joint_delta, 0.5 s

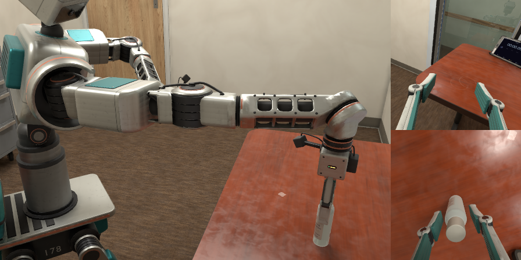R joints 112 54 -99 19 132 -112 54, 608 -778 104, 0 1 -100, 78 62 0, 55. L joints 103 -1 -106 98 28 -82 -55, 668 -188 138, 85 -45 -27, -47 -88 1, 81. Torso joints 164. Camera -41 -1330 700, 42 80 -43, 89 -46 -1

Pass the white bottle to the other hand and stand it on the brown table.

R510498501498499487506525 L500501500501500500500500
